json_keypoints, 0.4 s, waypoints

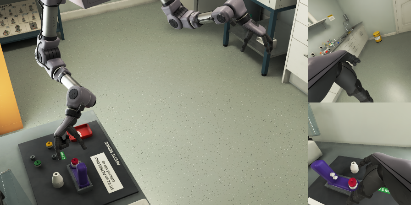R 396 -455 879, 61 -9 -79, -27 -96 -9, 61, tips 16 -6 125, 25 96 126, 5 44 75, -11 40 66, -27 38 59. L 577 429 1061, 13 -4 -99, -86 -50 -9, 96, tips 15 12 123, 26 -105 124, 5 -106 125, -16 -106 122, -40 -102 103. Base. Camera 1515 -968 1990, -61 52 -60, 66 75 -2
{"right": {"points": [323.3, -443.3, 973.4, 406.9, -415.9, 882.3, 385.4, -493.5, 875.1], "thumb": [15.5, -6.0, 124.7], "index": [25.0, 95.9, 126.1], "middle": [5.0, 43.7, 74.6], "ring": [-11.3, 40.2, 65.6], "little": [-27.1, 37.8, 59.4]}, "left": {"points": [561.2, 433.4, 1179.8, 526.6, 400.1, 1055.5, 626.5, 458.0, 1066.3], "thumb": [15.0, 12.0, 123.1], "index": [25.9, -105.4, 124.4], "middle": [5.0, -106.2, 125.3], "ring": [-16.1, -106.3, 121.7], "little": [-39.7, -102.0, 103.2]}, "base": [0.0, 0.0, 0.000]}

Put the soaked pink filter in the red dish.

{"right": {"points": [334.9, -445.8, 955.5, 415.1, -428.5, 863.1, 400.2, -485.0, 858.2], "thumb": [14.9, 10.1, 124.8], "index": [23.4, 79.2, 125.7], "middle": [5.0, 43.2, 75.2], "ring": [-11.4, 40.2, 65.7]}, "left": {"points": [560.8, 433.2, 1179.2, 526.3, 399.9, 1054.8, 626.2, 457.8, 1065.6]}, "base": [-0.2, -0.4, 0.000]}
